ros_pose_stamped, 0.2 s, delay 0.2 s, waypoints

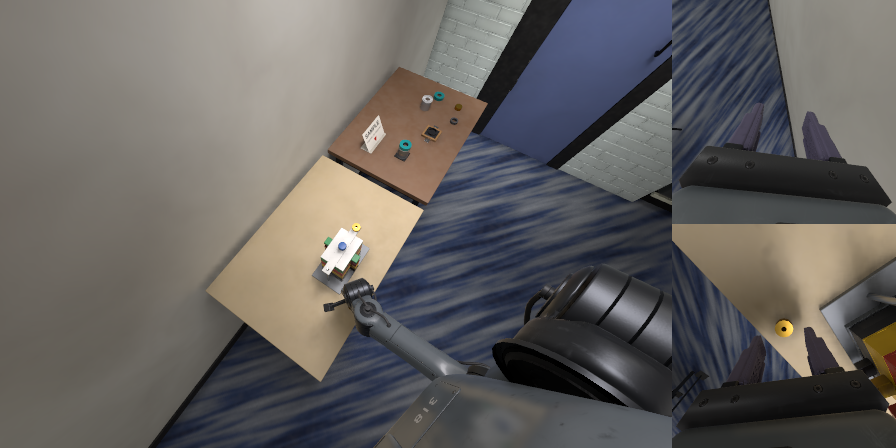R 266 -171 63, 0 1 -100, 98 -20 0, 54. L 305 766 418, 3 65 -76, 100 -4 0, 54. Base. Head -41 65. Camera 206 -39 1019, 32 -27 -91, -65 -76 0
right_pose: {position: {x: 0.2664, y: -0.1706, z: 0.0628}, orientation: {x: -0.773, y: -0.634, z: -0.001, w: 0.003}}
right_gripper: {position: 0.0539}
left_pose: {position: {x: 0.3047, y: 0.7657, z: 0.4181}, orientation: {x: -0.676, y: -0.649, z: -0.251, w: 0.241}}
left_gripper: {position: 0.0540}
base: {forward: 0.0000, left: 0.0000, turn_left: 0.000}
head: {pan: -0.713, tilt: 1.139}

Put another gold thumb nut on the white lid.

right_pose: {position: {x: 0.2657, y: -0.1708, z: 0.0263}, orientation: {x: -0.774, y: -0.634, z: -0.001, w: 0.003}}
left_pose: {position: {x: 0.3044, y: 0.7658, z: 0.4182}, orientation: {x: -0.677, y: -0.649, z: -0.250, w: 0.241}}
base: {forward: -0.0003, left: -0.0001, turn_left: 0.000}
head: {pan: -0.704, tilt: 1.139}
